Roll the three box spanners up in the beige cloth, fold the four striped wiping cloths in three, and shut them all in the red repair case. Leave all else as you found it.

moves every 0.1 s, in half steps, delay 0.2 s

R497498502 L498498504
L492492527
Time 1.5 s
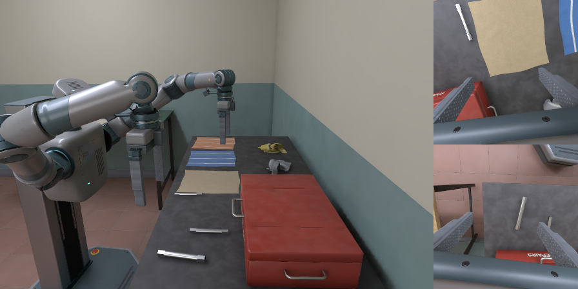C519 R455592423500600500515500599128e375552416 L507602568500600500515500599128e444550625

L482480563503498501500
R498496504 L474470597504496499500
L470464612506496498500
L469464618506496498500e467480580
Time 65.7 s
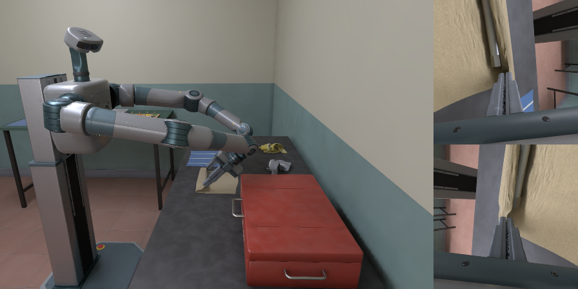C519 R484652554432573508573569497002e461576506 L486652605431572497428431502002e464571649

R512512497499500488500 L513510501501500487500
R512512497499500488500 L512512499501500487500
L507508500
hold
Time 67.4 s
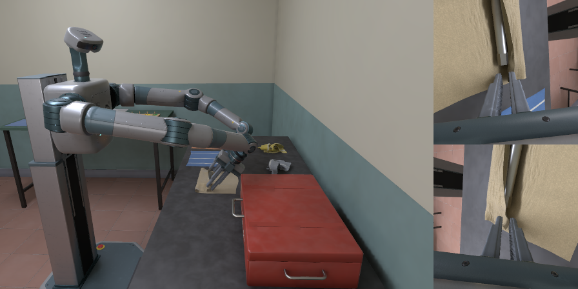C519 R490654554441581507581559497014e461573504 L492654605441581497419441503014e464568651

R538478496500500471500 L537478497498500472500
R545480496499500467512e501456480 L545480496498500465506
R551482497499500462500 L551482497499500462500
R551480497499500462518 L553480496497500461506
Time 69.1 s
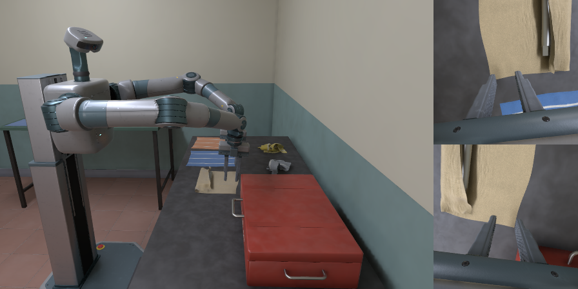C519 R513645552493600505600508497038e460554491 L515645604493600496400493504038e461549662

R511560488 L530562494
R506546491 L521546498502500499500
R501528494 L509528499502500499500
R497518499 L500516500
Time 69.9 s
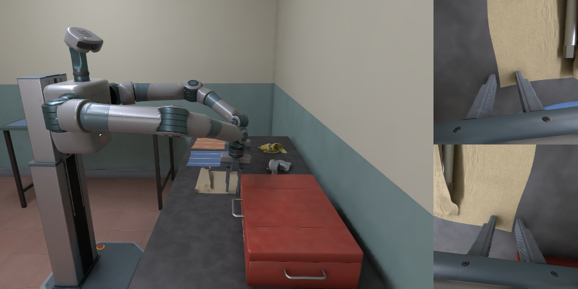C519 R515658550493600504600507496038e460562493 L521658603493600497400493503037e464559656

R494504499498500501494 L494506499500500500490
R493504500 L490504500
R490504500500500500495 L487504499501500502494
R488504501 L487504499499500503500
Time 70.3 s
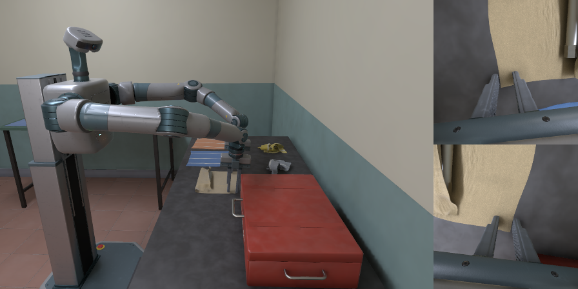C519 R515658550493600504600507496027e460562493 L521658603494600497400494503028e464559656

R487504502501500502492 L487504499499500503494
R486504500 L486504500
R486504500499500503495 L486504500499500503492
R486504500 L484504501499500503493
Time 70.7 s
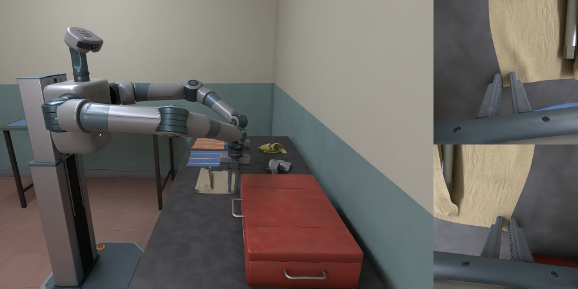C519 R514658550494600504600506496015e460561492 L520658603494600497400494503017e464558657

R486504500501500502495 L486504500499500503497
R486504500
R488504501 L488504501
R490504500 L490504500e502500492
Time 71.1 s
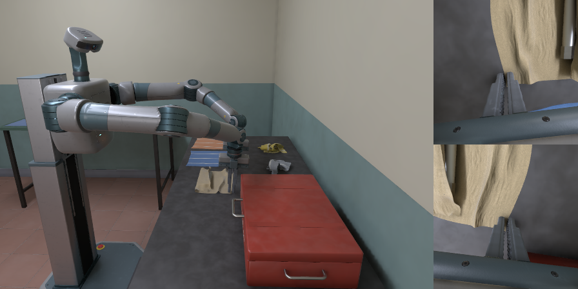C519 R512658551493600504600507496006e460561491 L518658603493600497400493503004e463558658

R490504500 L488504501e501498494
Le501502494
hold
hold
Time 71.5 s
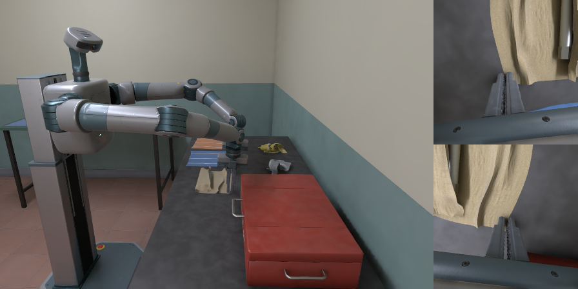C519 R512658551493600504600507496006e460561491 L517658603493600497400493504004e463557658

hold
hold
R499504498498500494508e502494503 L497504502501500494510
R499500498499500488514 L496500501499500488516
R497486499499500488500 L494486502
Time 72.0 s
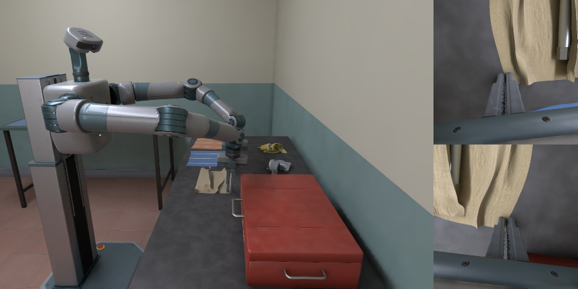C519 R511658551494600504600506496018e460561490 L517658603494600497400494504016e463557658

R496474501500500493510 L496474501498500494510
R488472501 L490472500
R483480500500500500510 L483480500500500500510
R480492499 L481490501
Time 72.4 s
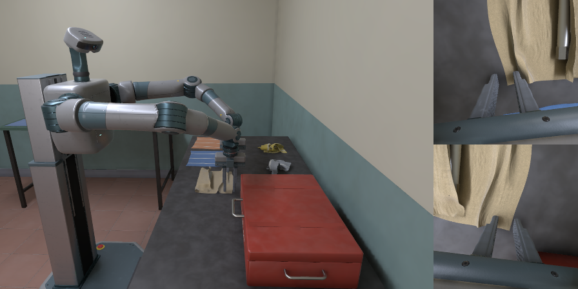C519 R511656551499600504600501496030e459556488 L516656603498600497400498504030e462553661

R483498500 L483498500
R488506501 L488506501
R493514500 L493514500
R496520501 L496520501
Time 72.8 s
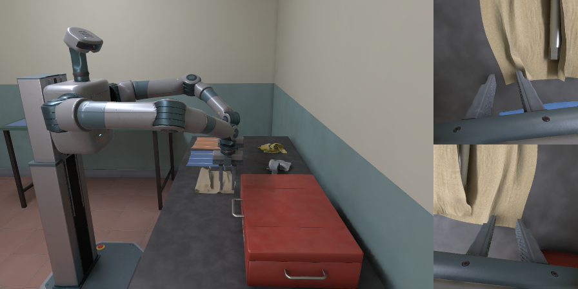C519 R508655551499600504600501496040e459555487 L514655603498600497400498504040e462552662

R497520499 L497520499
R498514501 L497514499
R497506499500500500495 L497506499500500500495
R498504501 L500502500
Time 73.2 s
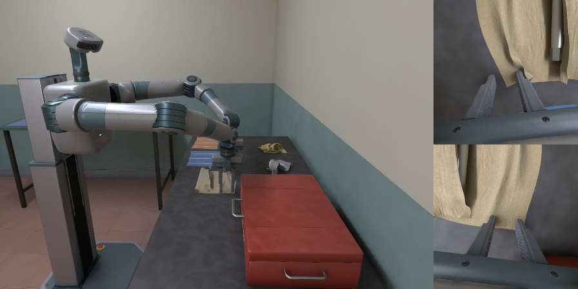C519 R508658551499600504600501496040e459557487 L514658603498600497400498504038e462554662

R500504500500500500490 L502502499499500498495
R503504501 L504504499
R504504499500500500490 L504504499500500500495
R504504499 L504504499
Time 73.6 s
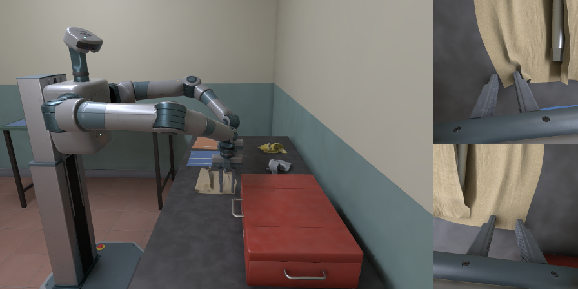C519 R508658551499600503600501496040e459558488 L514658603498600496400498504030e462554662

R503504498501500502490 L504504499500500500492
R503504498 L504504499
R503504498500500500494 L506504501501500497496
R504504499500500500500 L506504501
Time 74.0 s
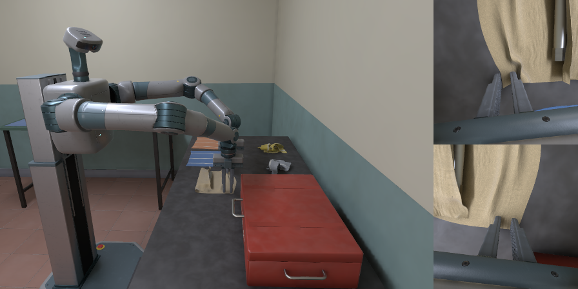C519 R510658551499600504600501496014e459558488 L515658603498600497400498504015e462555661

R504504499500500500496 L506504501499500498494
R504504499 L506504501
R504504499500500500497 L506504501500500500497
L506504501
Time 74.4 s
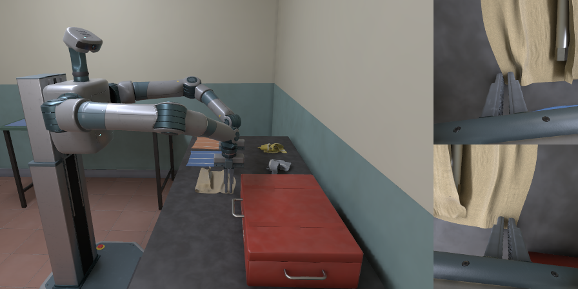C519 R510658551499600503600501496009e459558489 L516658603498600497400498504009e462555661

R503504498 L504504499
R503504498 L504504499
R504504499 L504506499
hold
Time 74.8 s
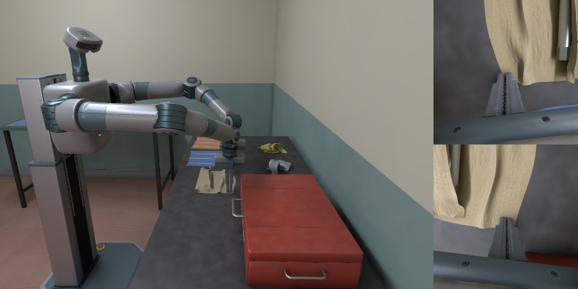C519 R511658551499600503600501496001e459559489 L517658603498600497400498504003e463555660

R502504499
hold
hold
R499502498500500500511 L500504500499500498509
R497498499500500500518 L500500500499500498516
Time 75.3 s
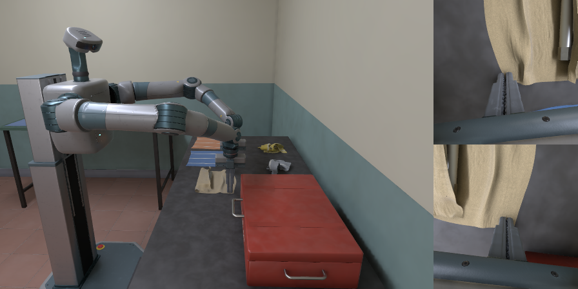C519 R512658551499600503600501496001e460559489 L517658603498600497400498504003e463556660

R499486498 L500486500
R502472499500500500514 L503472501500500500514
R506466498 L507466500
R507468500500498500513 L509468499500500500513
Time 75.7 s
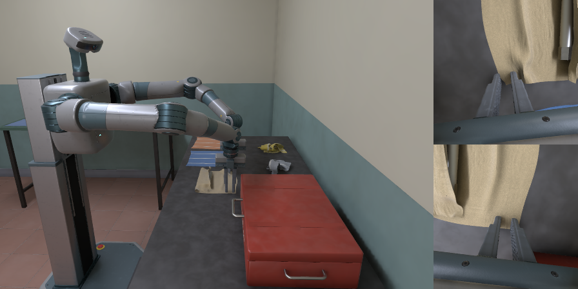C519 R512657551499600503600501496033e459558489 L518657603498600497400498504033e462555660

R509478499 L509478499
R512482499 L512482499
R509488499
hold
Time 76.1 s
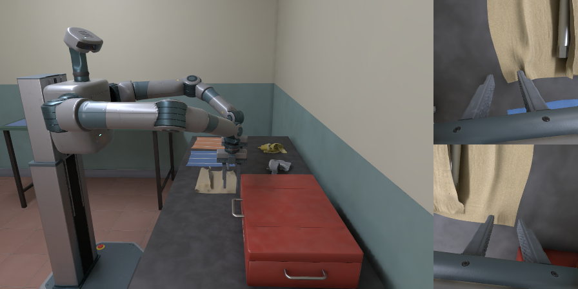C519 R514653550499600503600501497046e459556490 L520653603498600497400498504046e463553660

hold
hold
R495514503502500499497 L483514500500500500497
R495530506 L471528500500500500497
R493534504 L472534502
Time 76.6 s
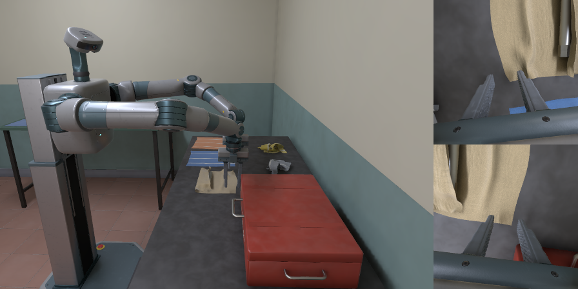C519 R515652550499600503600501497046e460556490 L520652603498600497400498504046e463553660

R497528502 L484526501
R498518501 L494518502
R498514501 L496514501
R497508499 L497510499
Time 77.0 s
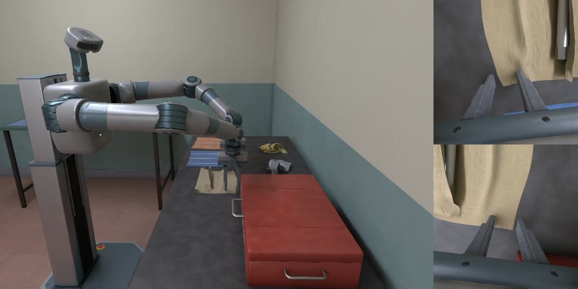C519 R514658551499600504600501497043e460559490 L516658603498600497400498504043e462555661

R497504499500502500495 L497504499500500500495
R494504499 L494504499
R494504499500500500493 L493504500499500498494
R492504498 L492504498
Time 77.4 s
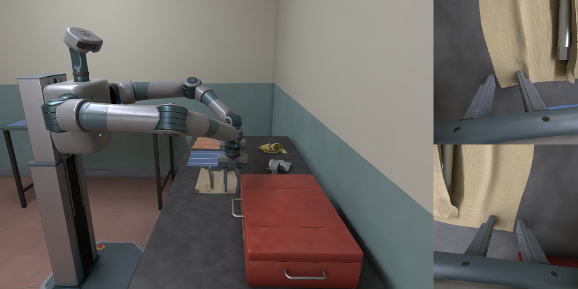C519 R514658551499600504600501496038e460560491 L516658603498600497400498504038e462556661

R492504498500500500493 L490504500499500498492
R490504500 L490504500500500500500
R490504500500500500495 L490504500500500500496
R487504499 L488504501
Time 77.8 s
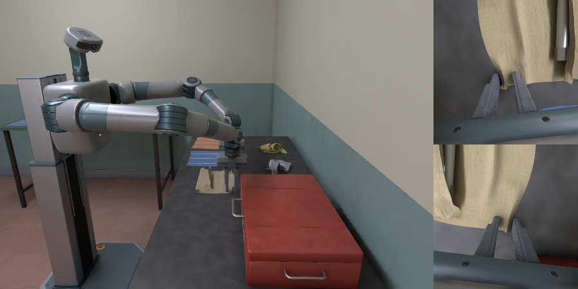C519 R513658551499600504600501496025e460560490 L515658603499600497400499504025e462555662

R487504499 L488504501
hold
hold
hold
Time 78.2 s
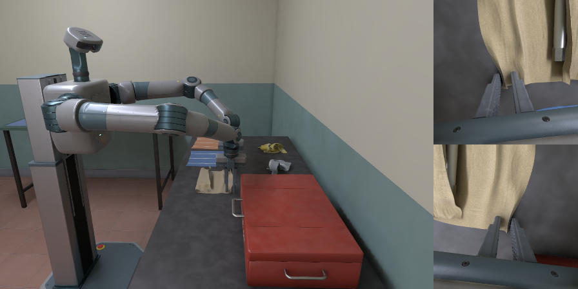C519 R512658551499600504600501496020e460559489 L514658603499600497400499504021e462555662

hold
R494504499500500500495 L494504499500500500494
R493504500500500500490 L493504500500500500490
R493504500 L493504500
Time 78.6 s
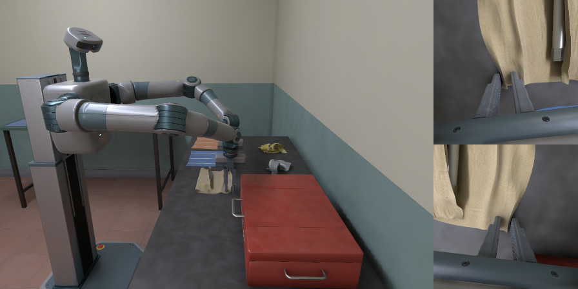C519 R511658551499600504600501496011e459559489 L514658603499600497400499503011e462555662

R493504500500500500497 L491504501500500500496
R490504500 L490504500
R490504500 L488504501
R489504498
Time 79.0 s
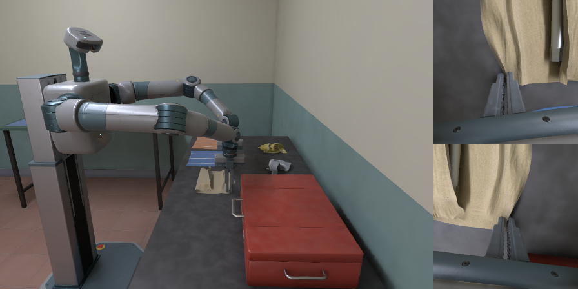C519 R511658551499600503600501497006e459559489 L513658603499600497400499504005e462554663

R490504500 L491504501
hold
L493504500
hold
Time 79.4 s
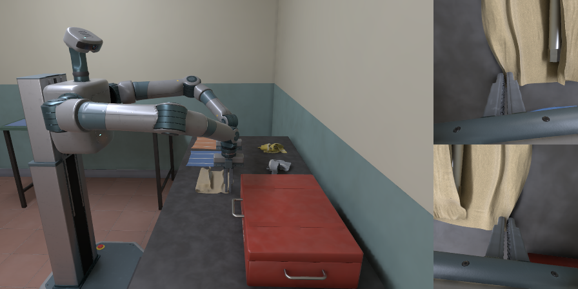C519 R510658551499600503600501497006e459559489 L512658603499600497400499503005e462554663

hold
L496504501
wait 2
R494494499 L496494501
R492484498502500499500 L496484501497500499500
R492474498503500498495e495484489 L496474501e499484503
R493464500e495474489 L496466501496500498495
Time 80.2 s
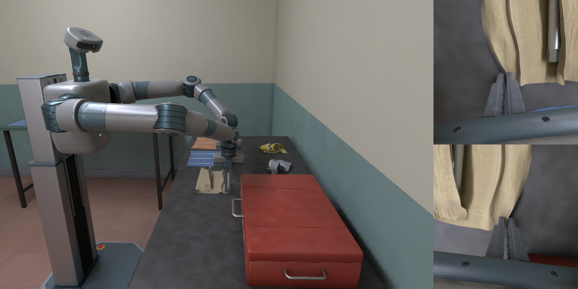C519 R509658551499600503600501497005e459558488 L512658603499600497400499503004e461554664

R486458500504500495500 L490458500498500494500
R481454501502500492500 L484454501499500491500
R477450499500500490500 L479450502499500488500
R474448498499500488500 L477448501499500488500
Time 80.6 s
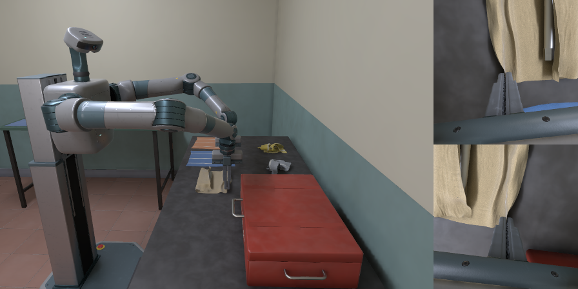C519 R508652552501600505600499497002e458552485 L511653603501600495400501503002e460548667

R470452499499500488500 L472452502499500488500
R464456500499500488500 L465456502499500488500
R461462500500500490500 L459460504499500488500
R460462501499500488500 L456462503500500490500
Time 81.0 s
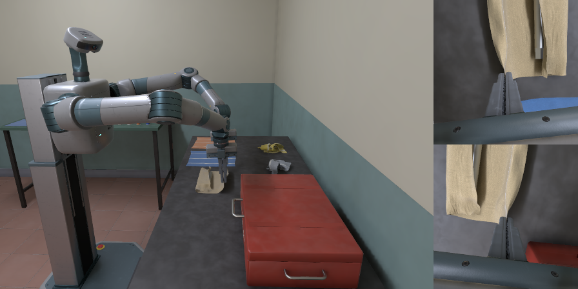C519 R504644551508600505600492497002e456544480 L507644604508600495400508503002e457541672

R457470500499500488500 L453470503500500490500
R455476501499500488500 L451476502500500490500
R453482503499500491500 L448482502499500488500
R455484501499500491500 L451484502498500489500e485478517
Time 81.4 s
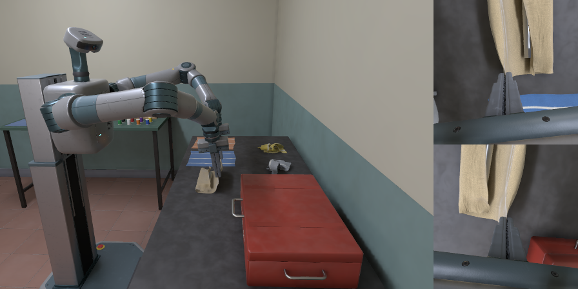C519 R497639551515599505599485497002e453538476 L500638604515599495401515503002e453535676

R467490501 L463490503
R483494500499500496500
L493498500
hold
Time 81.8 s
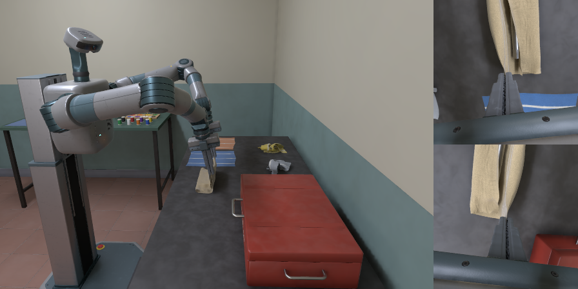C519 R491636552520598505598480497002e452536475 L493636605520598494402521503002e451531679

hold
hold
R478502500500500493500e499494503 L478502500500500493500
R462506501499500488500 L464508500501500487500
